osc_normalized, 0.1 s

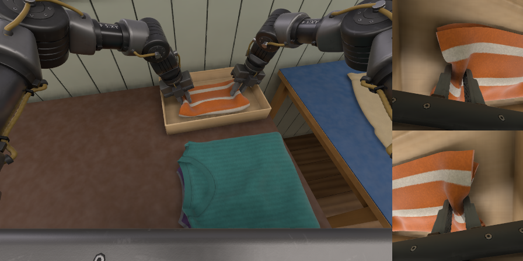R 663 -163 32, -2 29 -96, 20 -94 -29, 20. L 621 41 32, 9 -28 -96, 17 -94 29, 22. Base. Head 0 56. Camera 120 0 563, 56 0 -83, 0 -100 0

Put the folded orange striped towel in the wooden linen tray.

[0.001, 0.000, 0.014, -0.015, -0.007, -0.001, 0.40, 0.001, 0.003, 0.014, 0.014, 0.006, 0.006, 0.42, 0.000, 0.000, 0.000, 0.000, 0.000]
